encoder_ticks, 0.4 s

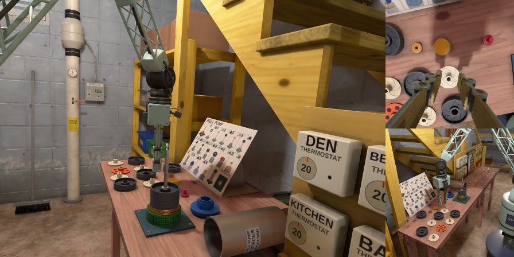R joints 53 31 112 -1 38 56, 442 -556 89, -1 0 -100, -95 31 1, 39. Torso joints 14. Camera -472 -287 386, 90 -41 -15, -40 -91 7
2653,2402,3320,2038,2475,2681,39,14

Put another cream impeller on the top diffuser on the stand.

2652,2407,3334,2046,2451,2672,39,14
